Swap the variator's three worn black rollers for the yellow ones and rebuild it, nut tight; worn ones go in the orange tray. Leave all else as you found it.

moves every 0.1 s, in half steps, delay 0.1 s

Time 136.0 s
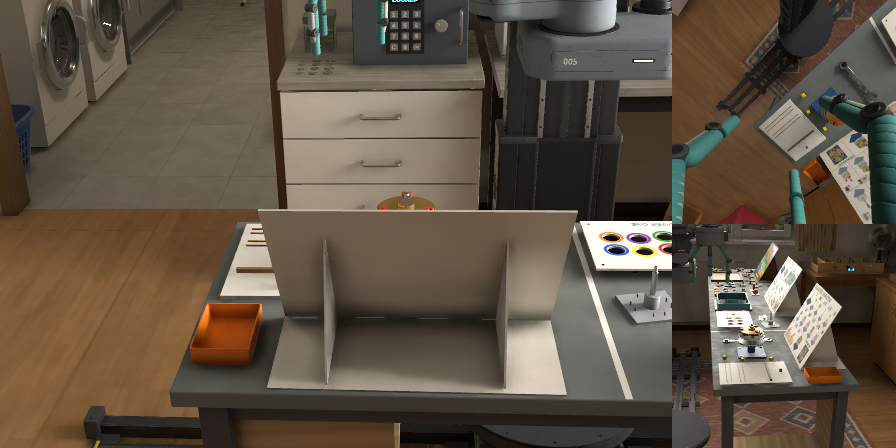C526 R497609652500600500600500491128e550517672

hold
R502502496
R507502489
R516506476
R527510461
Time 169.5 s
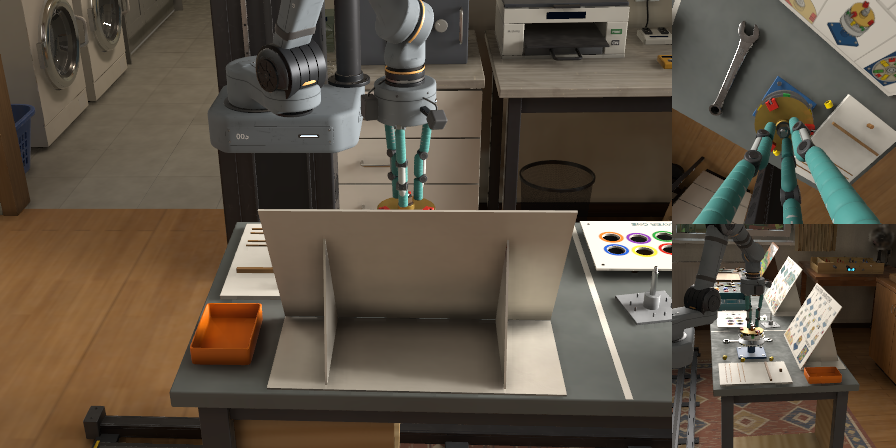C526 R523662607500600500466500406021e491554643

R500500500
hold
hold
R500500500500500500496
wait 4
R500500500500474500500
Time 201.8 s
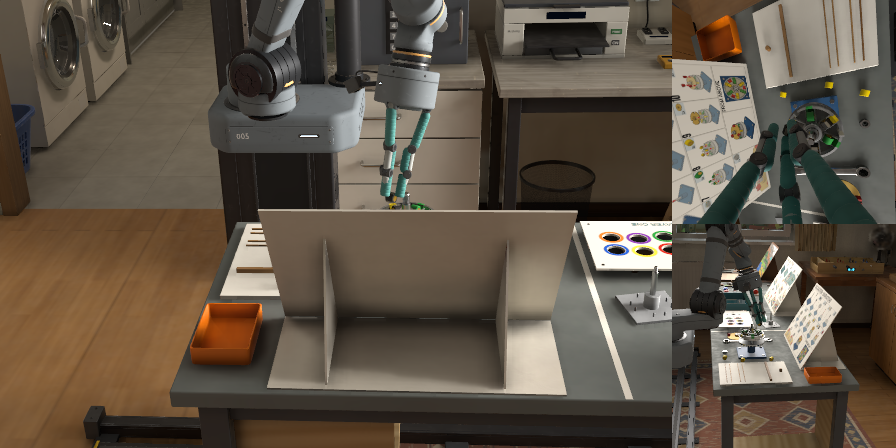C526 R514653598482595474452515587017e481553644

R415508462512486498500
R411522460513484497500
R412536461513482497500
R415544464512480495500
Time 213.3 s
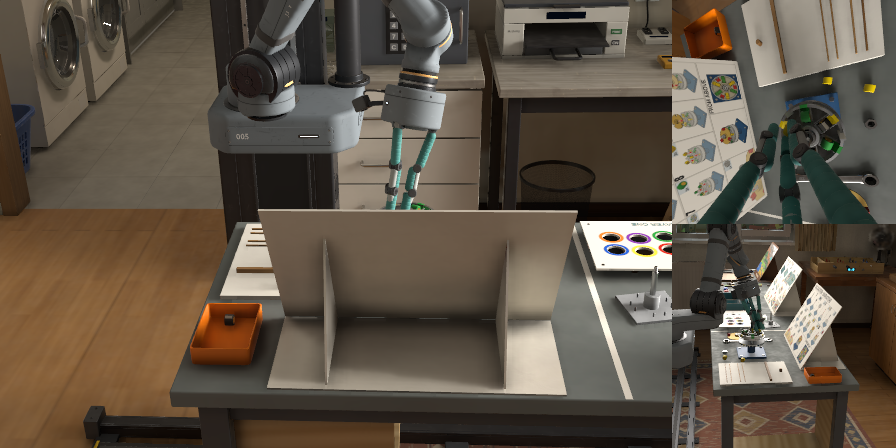C526 R518664600480594472456517588017e492558642

hold
R500502500
R500504497
R500506497
R500508500
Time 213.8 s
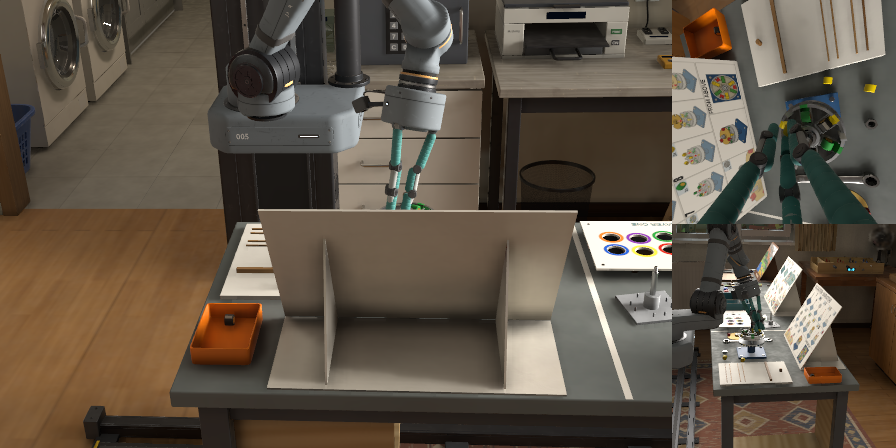C526 R518665600480594472456517588017e492558641

R500510500499500498500
R500510500
R500510500
R500510500
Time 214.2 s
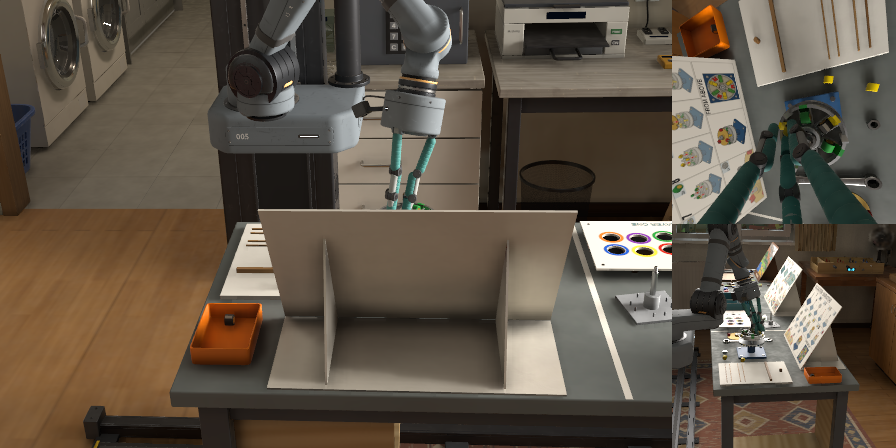C526 R518667600481594472456517588017e493558641

R500508500
hold
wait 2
R500500500500500500510
R500500500500500500507
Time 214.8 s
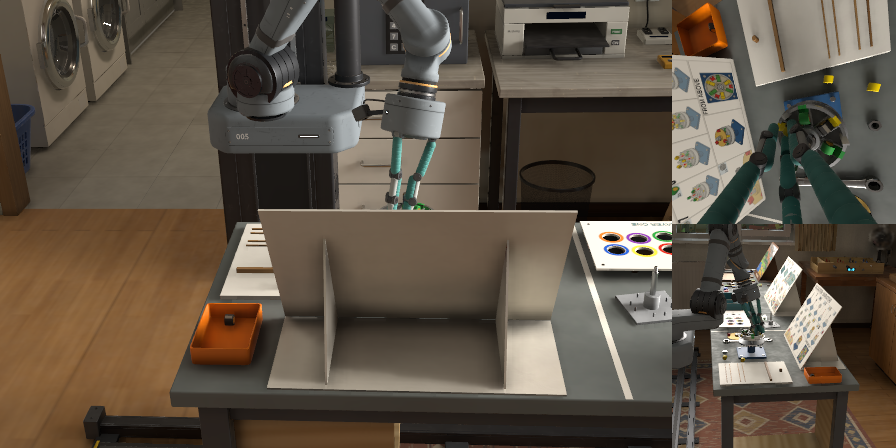C526 R518668600481594472456517588017e494559641

hold
hold
hold
hold
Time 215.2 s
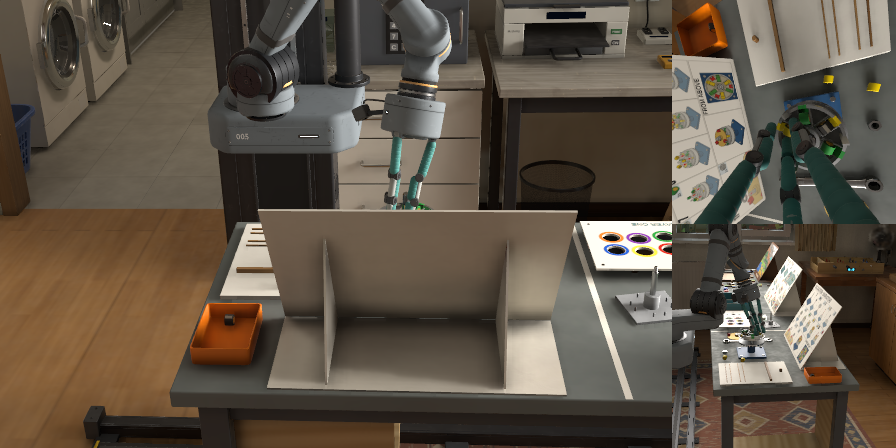C526 R518668600481594472456517588024e494559641

hold
hold
R500490500
R500480500
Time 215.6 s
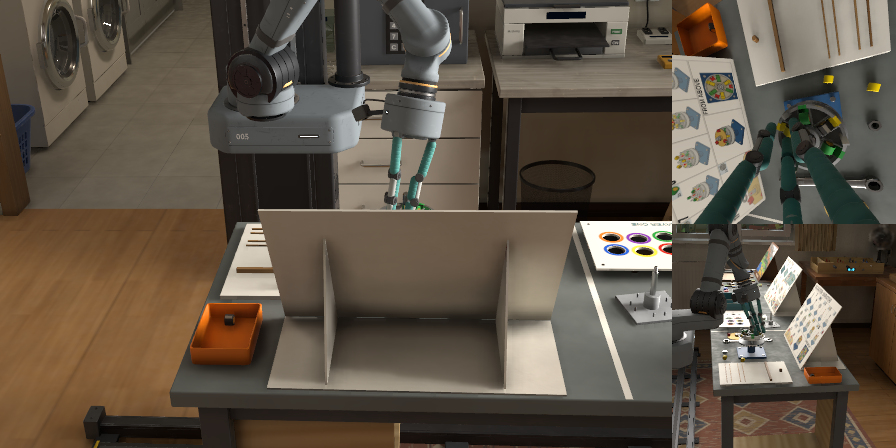C526 R518668600481594472456517588024e493559641

R501462502502500496500
R505450503507500489500
R517450511517498470500
R534462518525496452500
